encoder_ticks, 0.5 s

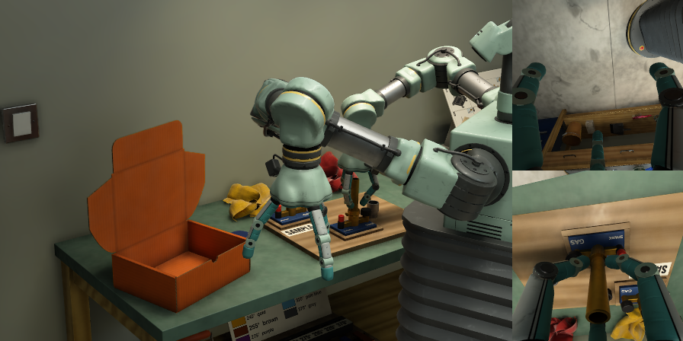R joints 106 42 -117 111 -109 84 -167, 463 -211 99, 0 0 -100, 88 48 0, 26, tips 0 -21 146, 18 10 147, -18 11 147. L joints 113 20 62 105 18 128 91, 183 581 334, 0 0 -100, 0 -100 0, 142, tips 0 82 147, 71 -41 147, -71 -41 147. Torso joints 393. Base. Camera -419 1669 913, 50 -80 -33, -85 -53 0
3258,2522,714,3316,812,3002,146,26,0,-21,146,18,10,147,-18,11,147,3333,2276,2753,3243,2252,3504,3084,142,0,82,147,71,-41,147,-71,-41,147,393,0,0,2048

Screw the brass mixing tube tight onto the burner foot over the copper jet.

3254,2522,718,3312,812,3005,182,2,0,-15,146,12,7,145,-13,8,146,3333,2275,2753,3243,2252,3504,3084,142,0,82,147,71,-41,147,-71,-41,147,393,0,0,2048
